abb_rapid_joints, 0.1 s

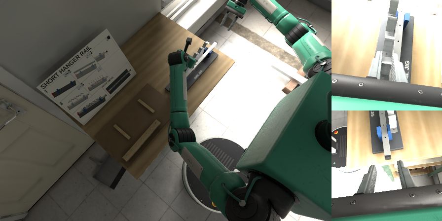R joints 32 56 -15 60 -81 103 -100, 561 -553 129, 0 71 -70, 100 0 0, 40. L joints 43 -12 -47 65 -127 69 -43, 590 -268 99, 0 -69 -72, -100 0 0, 18. Torso joints 723. Base. Camera 297 324 1006, 22 -27 -94, -77 -63 0
T_ROB_R: MoveAbsJ [31.6,55.7,-15.4,60.2,-81.0,103.1,-100.1], vmax, fine, tool0;
T_ROB_R: g_MoveTo 40.3;
T_ROB_L: MoveAbsJ [43.0,-12.2,-47.5,65.2,-127.3,69.2,-42.5], vmax, fine, tool0;
T_ROB_L: g_MoveTo 18.0;
Set_torso [722.8];
Set_base [0.0,0.0,0.0];

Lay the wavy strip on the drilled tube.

T_ROB_R: MoveAbsJ [31.6,55.7,-15.3,60.3,-81.0,103.1,-100.1], vmax, fine, tool0;
T_ROB_L: MoveAbsJ [41.7,-11.6,-48.3,67.4,-127.8,69.3,-41.6], vmax, fine, tool0;
T_ROB_L: g_MoveTo 0.0;
